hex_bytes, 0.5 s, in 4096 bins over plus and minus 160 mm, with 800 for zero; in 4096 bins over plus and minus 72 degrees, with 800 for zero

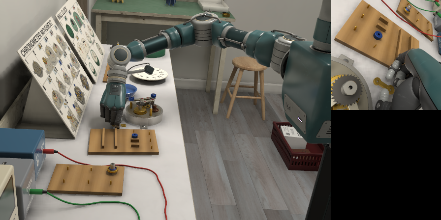R -105 624 1176, 1 100 0, -3 0 -100, 9, tips 17 29 106, 18 63 107, 6 43 74, -10 40 66, -21 39 59. Camera 623, 3 43 90, 100 -8 0

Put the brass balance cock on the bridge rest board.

8047FC84E7FE804804F1F8068318098037C9800800800800800800800800800800
